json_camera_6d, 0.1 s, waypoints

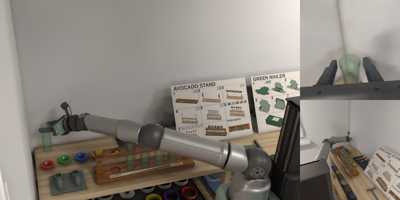R -474 123 1626, -89 13 44, 35 -41 84, 55. Base. Camera 985, 3 -89 -45
{"arm": {"position": [-0.474, 0.123, 1.626], "rotation": [-0.292, -0.901, -0.322, 0.352, -0.414, 0.839], "gripper": 0.055}, "base": [0.000, 0.000, 0.000]}

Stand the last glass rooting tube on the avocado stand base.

{"arm": {"position": [-0.474, 0.123, 1.626], "rotation": [-0.285, -0.904, -0.318, 0.353, -0.407, 0.842], "gripper": 0.039}, "base": [0.000, 0.000, 0.000]}
